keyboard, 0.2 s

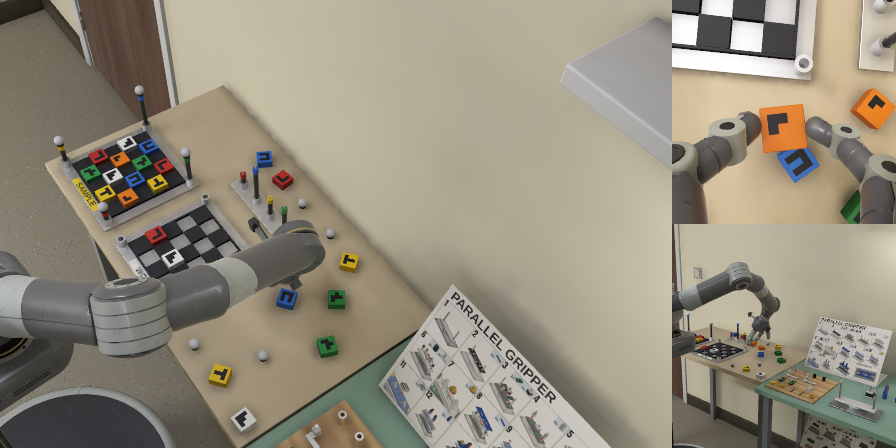R -81 1380 921, -25 88 39, 78 -5 62, 36, tips 0 -31 176, 30 114 166, 0 28 178, -30 117 164. Base. Camera 1476, 4 79 61, 100 -5 0

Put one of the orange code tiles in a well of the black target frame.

> a32 w3 q17 x15
